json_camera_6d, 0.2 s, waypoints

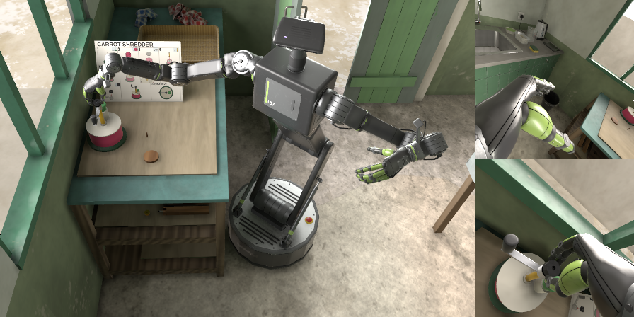R -614 -249 1924, -3 64 76, -100 3 -6, 23, tips 15 28 124, 24 67 125, 6 65 125, -10 40 62, -21 39 56. L 426 8 1472, -77 -2 64, 49 -67 57, 96, tips 15 12 123, 21 -106 124, 4 -106 125, -13 -107 122, -28 -104 102. Base. Camera 1575, 3 -64 -77
{"right": {"position": [-0.614, -0.249, 1.924], "rotation": [0.061, 0.764, -0.643, -0.998, 0.029, -0.060], "gripper": 0.023, "thumb": [0.015, 0.028, 0.124], "index": [0.024, 0.067, 0.125], "middle": [0.006, 0.065, 0.125], "ring": [-0.010, 0.040, 0.062], "little": [-0.021, 0.039, 0.056]}, "left": {"position": [0.426, 0.008, 1.472], "rotation": [-0.415, -0.746, -0.521, 0.486, -0.665, 0.566], "gripper": 0.096, "thumb": [0.015, 0.012, 0.123], "index": [0.021, -0.106, 0.124], "middle": [0.004, -0.106, 0.125], "ring": [-0.013, -0.107, 0.122], "little": [-0.028, -0.104, 0.102]}, "base": [0.000, 0.000, 0.000]}

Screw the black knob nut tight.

{"right": {"position": [-0.614, -0.248, 1.923], "rotation": [-0.375, 0.698, -0.610, -0.926, -0.306, 0.220], "gripper": 0.008, "thumb": [0.019, 0.056, 0.114], "index": [0.022, 0.052, 0.121], "middle": [0.005, 0.052, 0.120], "ring": [-0.010, 0.040, 0.059], "little": [-0.020, 0.040, 0.055]}, "left": {"position": [0.426, 0.008, 1.472], "rotation": [-0.415, -0.746, -0.520, 0.486, -0.665, 0.566], "gripper": 0.096, "thumb": [0.015, 0.012, 0.123], "index": [0.021, -0.106, 0.124], "middle": [0.004, -0.106, 0.125], "ring": [-0.013, -0.107, 0.122], "little": [-0.028, -0.104, 0.102]}, "base": [0.000, 0.000, 0.000]}
